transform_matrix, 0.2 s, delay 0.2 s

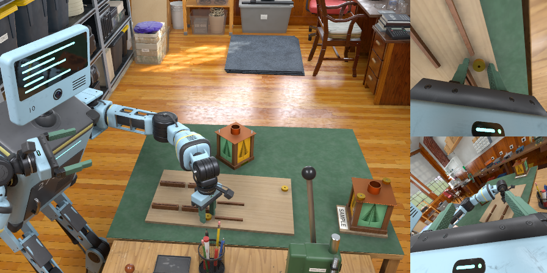R 405 -139 415, 48 87 -7, 81 -47 -35, 110. L 660 132 27, 1 0 -100, -25 -97 0, 41. Base. Camera 1130 -783 1028, -39 75 -54, 89 45 -2
right matrix: 0.342 0.807 0.482 0.405 -0.116 -0.473 0.874 -0.139 0.933 -0.354 -0.068 0.415; gripper: 0.110
left matrix: 0.967 -0.253 0.007 0.660 -0.253 -0.967 -0.002 0.132 0.007 0.001 -1.000 0.027; gripper: 0.041
base: 0.000 0.000 0.000

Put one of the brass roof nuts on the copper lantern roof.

left matrix: 0.967 -0.253 0.007 0.660 -0.253 -0.967 -0.003 0.132 0.007 0.001 -1.000 0.028; gripper: 0.001
